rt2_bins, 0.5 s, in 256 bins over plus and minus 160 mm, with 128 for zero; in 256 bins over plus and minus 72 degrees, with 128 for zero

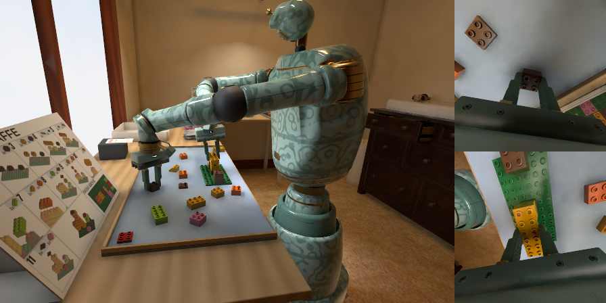R 409 -49 75, -13 1 -99, 99 4 -13, 30. L 629 84 26, 0 0 -100, 79 62 0, 31. Base. Camera 526 848 377, -18 -94 -30, -98 18 3

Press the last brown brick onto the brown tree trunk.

0 127 127 121 127 116 128 207 128 128 129 128 128 128 254 128 128 128
